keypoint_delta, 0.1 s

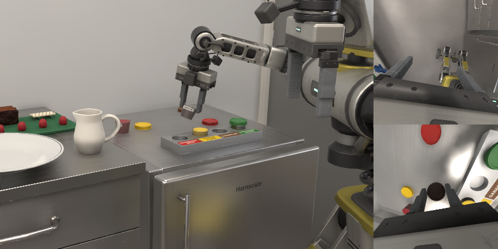R 26 431 1727, -13 98 14, 86 18 -47, 45. L 192 207 892, 0 100 0, -19 0 98, 110. Base. Camera 516, 1 27 96, 100 -3 0

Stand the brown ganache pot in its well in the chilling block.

R514498471519502512517495527 L500500500 B500500500
